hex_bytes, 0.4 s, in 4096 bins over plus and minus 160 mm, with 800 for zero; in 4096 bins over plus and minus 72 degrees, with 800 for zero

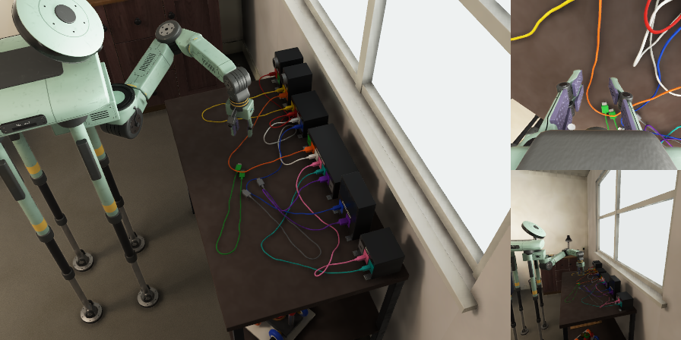R -85 1401 1343, 2 100 5, 93 0 -38, 44. Base. Camera 1483, -2 77 64, 100 3 0

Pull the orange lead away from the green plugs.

4837228278057C068FA1C800800800
